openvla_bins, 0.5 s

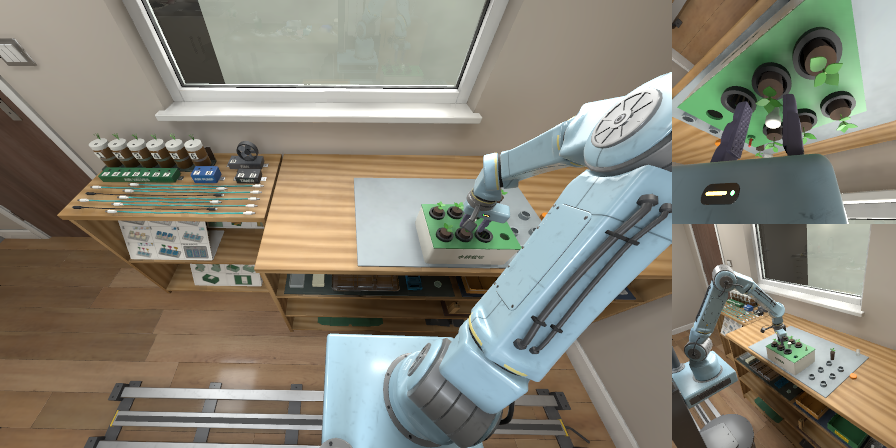R 379 -2 700, 0 63 78, -93 -28 22, 38. Base. Camera 699, 0 -63 -78

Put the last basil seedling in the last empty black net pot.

181 74 150 142 167 156 163 128 128 128
